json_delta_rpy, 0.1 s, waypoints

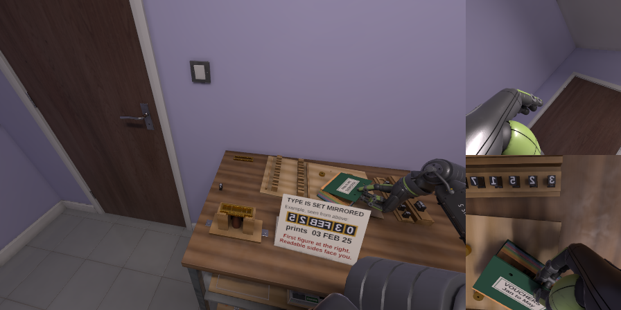R 228 -674 84, 89 10 -44, -44 -4 -90, 0, tips 15 40 124, 24 52 126, 6 53 125, -10 43 56, -22 41 51. L 340 377 493, 75 -65 12, -57 -73 -38, 96, tips 15 12 123, 21 -106 124, 4 -106 125, -13 -107 122, -28 -104 102. Base. Head -33 36. Camera 93 -49 574, 68 -44 -59, -54 -84 0

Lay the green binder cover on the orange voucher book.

{"right": {"position": {"x": -0.5, "y": -0.6, "z": -11.6}, "rotation": {"roll": -0.1, "pitch": -0.1, "yaw": -0.2}, "thumb": {"thumb_x": 2.3, "thumb_y": 17.3, "thumb_z": -6.7}, "index": {"index_x": -2.3, "index_y": -8.8, "index_z": -3.5}, "middle": {"middle_x": -0.6, "middle_y": -7.6, "middle_z": -3.9}, "ring": {"ring_x": -0.1, "ring_y": 0.3, "ring_z": -0.2}, "little": {"little_x": 1.0, "little_y": -1.6, "little_z": 1.8}}, "left": {"position": {"x": -0.5, "y": 0.5, "z": -0.1}, "rotation": {"roll": -0.1, "pitch": 0.0, "yaw": 0.0}}, "base": {"forward": -0.1, "left": 0.1, "turn_left": 0.0}, "head": {"pan": 0.2, "tilt": -0.1}}
